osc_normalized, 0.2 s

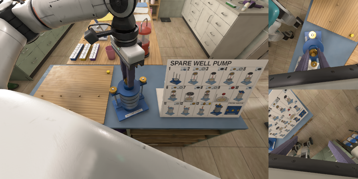R 361 -400 1201, 0 0 -100, -48 -88 0, 128. L 379 156 1044, 0 0 -100, 61 79 0, 31. Base. Head 23 54. Camera 137 28 1364, 54 23 -81, 39 -92 0

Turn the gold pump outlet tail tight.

[0.000, 0.000, 0.000, 0.000, 0.000, 0.000, -1.00, 0.003, -0.003, -0.001, -0.001, -0.001, -0.476, 0.28, 0.000, 0.000, 0.000, 0.000, 0.000]
